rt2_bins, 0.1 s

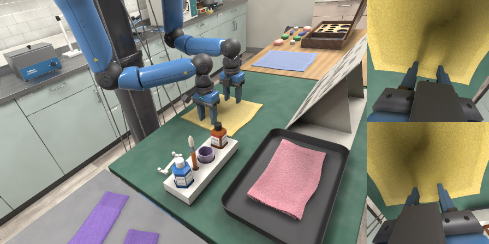R 326 14 19, 0 0 -100, 100 -2 0, 46. L 330 197 17, 0 0 -100, -100 2 0, 46. Base. Camera 781 -554 507, -60 57 -56, 75 64 -15

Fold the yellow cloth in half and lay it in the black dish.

0 128 128 128 128 128 128 130 129 128 127 128 128 128 129 128 128 128
